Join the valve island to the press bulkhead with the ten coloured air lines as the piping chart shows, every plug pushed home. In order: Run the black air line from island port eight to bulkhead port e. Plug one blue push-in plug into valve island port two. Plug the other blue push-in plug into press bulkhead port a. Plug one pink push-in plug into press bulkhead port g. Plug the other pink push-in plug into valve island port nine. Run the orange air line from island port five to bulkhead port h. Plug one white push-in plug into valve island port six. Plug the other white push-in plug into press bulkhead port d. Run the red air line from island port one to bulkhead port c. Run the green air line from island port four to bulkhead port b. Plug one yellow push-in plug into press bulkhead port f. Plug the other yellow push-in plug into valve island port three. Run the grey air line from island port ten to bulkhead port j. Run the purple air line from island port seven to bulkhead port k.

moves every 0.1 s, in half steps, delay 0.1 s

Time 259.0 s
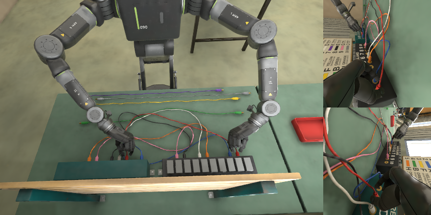C560 R453689299504569428600498504009t515529625i515564625m506544574r490541566l479540559e386612381 L578689302500569428600502501009t515471624i515436625m506457574r490460566l478461560e598615401

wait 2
R500494504 L498492504500498500500
R498486506500504500500 L498484508500496500500
R496476512500510500500 L500476514500492500500
R491472518500514500500 L499470518500488500500
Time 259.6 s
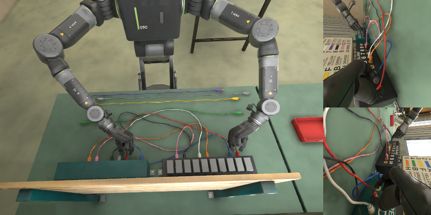C560 R453687300502569428600498501009t515529625i515564625m506544574r490541566l478539560e384610381 L578687303502569428600502504009t515471624i515436625m506457574r490460566l478461560e600612403

R483472525500520500500 L501470526500480500500
R471476529500526500500 L503476534500474500500
R461482535500532500500 L507484540500470500500
R453492538500534500500 L509492544500466500500
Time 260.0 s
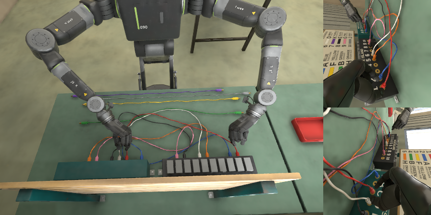C560 R449683304491569428599498486009t515530625i515564625m506544574r490541566l478539560e380608384 L579683308512569429598502519009t515471624i515436625m506457574r490460566l478461560e605608409

R447498540500536500500e463516531 L508496546498464500500
R445498538500538500500e467510529 L509496546500464500500
R447498538500538500500 L511496546500464500500
R447498538498536500500 L512498546500464500500
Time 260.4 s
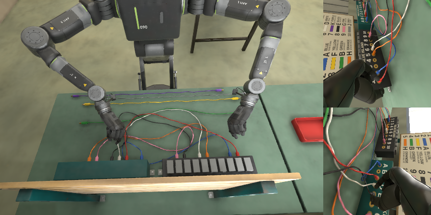C560 R437682312473570433592498461009t515530625i515564625m506544574r490541566l478539560e371610391 L582682318530569434590502543009t515471624i515436625m506457574r490460566l478461560e611606419

R445500538500538500500 L512500548500464500500
R445500538500538500500 L510498546500464500500
R447498538500536502500 L511498544500464500500
R445498538500538502500e483500517 L513498544500462498500
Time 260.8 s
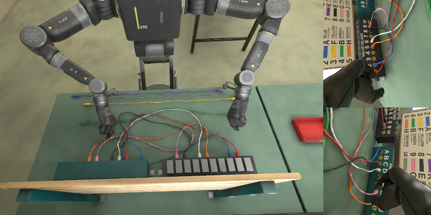C560 R423683322454569444576498435009t515530625i515564625m506544574r490541566l478539560e365614398 L586683329548570446573502568009t515471624i515436625m506457574r490460566l478461560e615608429

R447498536500538500500 L513496544500464498500
R445500536500538500500 L513498544500464500500
R445504538500536500500 L513502544500464500500
R445506536500538500500 L513506542500462500500
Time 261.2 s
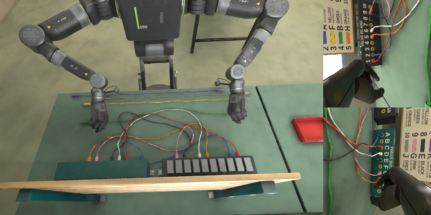C560 R413683329442569457558498419009t515530625i515564625m506544574r490541566l478539560e363614400 L588682338559569459556502583009t515471624i515436625m506457574r490460566l478461560e616609431

R445514534500538502500 L513516542500462500500
R447524532500538502500e500514502 L513524540500464498500
R447534532500538500500e502514500 L513534540500464498500
R449540532500536500500e504516498 L513538538500464500500
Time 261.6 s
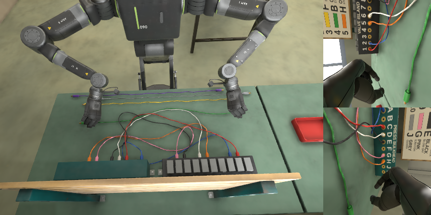C560 R400688337432570476531498405009t515530625i515564625m506544574r490541566l478539560e361617403 L592688348569569478529502596009t515471624i515436625m506457574r490460566l478461560e615612429

R453538528500534500500 L513538534500466500500
R459534525500528500500 L509532530500472500500
R469524519500520500500 L505524522500480500500
R482514513500514502500 L506514514500486498500
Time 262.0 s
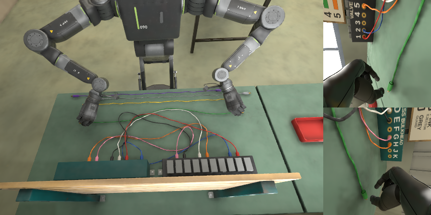C560 R391695343429570489512498401009t515530625i515564625m506544574r490541566l478539560e362620403 L594694355571570491510503599009t515471624i515436625m506457574r490460566l478461560e613615425

R492506506 L504506508
hold
hold
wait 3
R500496500 L500498498
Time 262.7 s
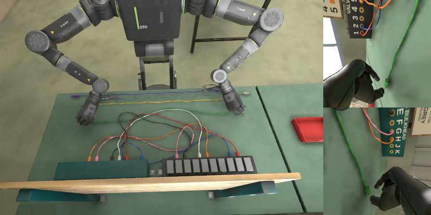C560 R390696344428569493508498400009t515530625i515564625m506544574r490541566l478539560e362622403 L595696356572569494506502600009t515471624i515436625m506457574r490460566l478461560e613617423

hold
R500498500
hold
hold
R500508504502500498500 L500508502502498502500
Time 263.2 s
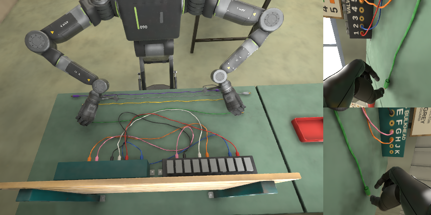C560 R390696343428569492508498400009t515530625i515564625m506544574r490541566l478539560e362622403 L595696356572569494506502600009t515471624i515436625m506457574r490460566l478461560e613617423

R502516504502498498500 L500516502
R502520502 L500520502
R500520502 L500518502500498500500
R500516502 L500516502
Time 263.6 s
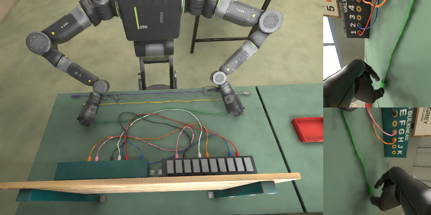C560 R390699344429570493509498400009t515530625i515564625m506544574r490541566l478539560e362623403 L595699356572570495505502600009t515471624i515436625m506457574r490460566l478461560e612618422

R500512502 L498510502
L498504500
Rt500503500i500497500 L500502500t500498500i500501500
R498502500t500505500i500495500 Lt500495500i500503500
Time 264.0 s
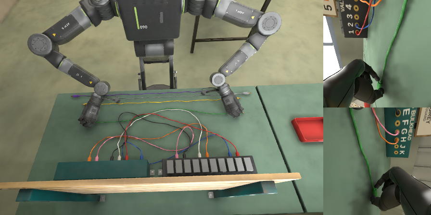C560 R390701344429570493509498400009t514530624i515564625m506544574r490541566l478539560e363624402 L595701356572570496504501600009t515471624i515436625m506457574r490460566l478461560e611619421

Rt500505500i500495500 L500502502
Rt501506500i501495500 Lt501495500i500504500
R500502502t501503500i501494500 Lt501496500i500504500
Rt501504498i501495498 Lt501496500
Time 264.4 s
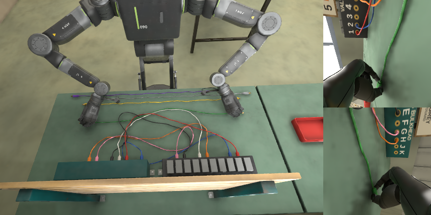C560 R390701344429570492509498400003t514534625i515560626m506544574r490541566l478539560e363624402 L595701356572570496504502600004t514466624i515438625m506457574r490460566l478461560e611619421

Rt502510496i502489495m500500498r500500498l501501498 Lt501500500i501506500
Rt502517494i503483493m500500497r500500497 Lt501496499i501505499l501500499
Rt502517494i503483493m500500497l501501497 L502502502t502489496i502511496m500500497r500500498l501500498
Ri503483494m500500497r500500497 Lt502482494i503516493r500500497l501500497
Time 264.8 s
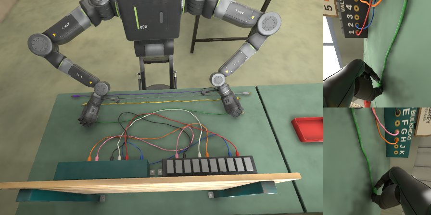C560 R390702344429570492509498400001t514535624i516559625m506544572r490541564l479540558e363624402 L595701356572570496504502600002t514465625i515440626m506457574r490460566l479461559e611619421

R500498502t503521492i504478491m500500497r500500497l500500498 L502500502t503478491i504522490m500500497
R500494500t503522491i504477490m500500497l500500498 L500494500500502500500t503478491i504522490m500500497r500500497l501500497
R502486494500496500500m500500497r500500497l500500498 L498486494500504500500t503477491i504523491m500500497r500500497
R504476488500494500500t502516495i501484494m500500497l500501498 L496476488500504500500t502484494i503516494m500500497l500500498
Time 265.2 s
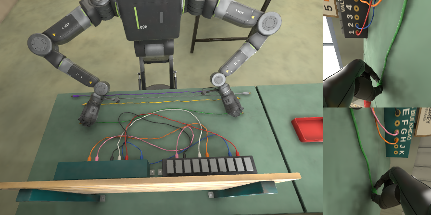C560 R390701344429570492509498400000t514536624i518558625m506544568r490541561l479540555e363624402 L595701356572570495505502600000t514463624i516441625m506456570r490460562l479461556e611619421

R507466480500490500500t503509497i499490496m500500497r500501497l500501498 L495466480500508500500t502491497i500510497m500500497r500500497l500500498
R509458472500484500500m500500497r500501497l500501498e494474502 L493460468500516500500m500500497l500500498e506476504
R515456464500478500500t505510497m500500497l500501498e492470502 L489456456500524500500t504490497m500500497r500499497l500499498
R521456455500470500500i501490497m500501498r500501498l500501498e492472504 L488454446500530500500m500500497l500499498
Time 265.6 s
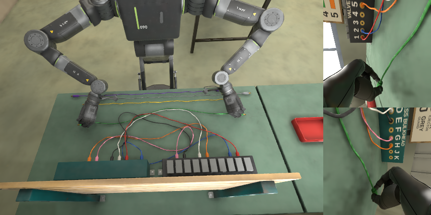C560 R392694338429569486518498402002t514535624i517558625m507544564r490541558l478541552e362621403 L594694350571569489514502599001t514464624i516441625m506456566r491460559l479461553e612616422

R526456449500464500500e492472506 L488456440500536500500t503488496i502511496
R528458449500462500500t501512496i501489496r500501499 L486458436500538500500t502486495i502513495m500499498r499499499l500499499
R536464453500462498500t501514495i502486495 L480464439498538502500t502483494i503516494r499499499
R545472455498462498500t501517494i502484494 L474470443498538502500t502481493i503518493l500499499
